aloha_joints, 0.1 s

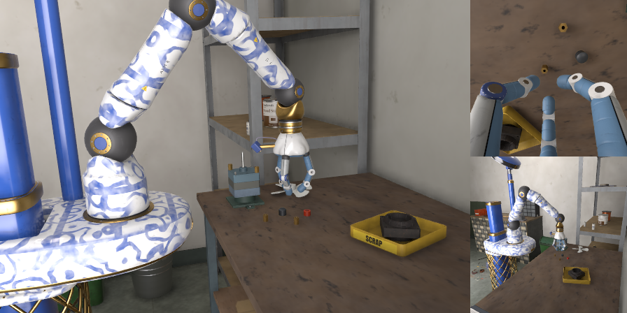R joints 22 31 33 108 -24 47 -23, 500 31 99, 0 -1 -100, 68 74 -1, 27, tips 0 -22 147, 19 10 146, -18 11 146. Torso joints 513. Base. Camera 117 -959 420, 22 95 -21, 97 -24 -5
[0.381, 0.547, 0.581, 1.886, -0.416, 0.828, -0.408, 0.19, 0.000, -0.022, 0.147, 0.019, 0.010, 0.146, -0.018, 0.011, 0.146, 0.513, 0.000, 0.000, 0.000]

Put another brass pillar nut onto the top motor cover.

[0.377, 0.637, 0.550, 1.885, -0.485, 0.760, -0.477, 0.19, 0.000, -0.023, 0.147, 0.019, 0.010, 0.146, -0.019, 0.012, 0.146, 0.513, 0.000, 0.000, 0.000]
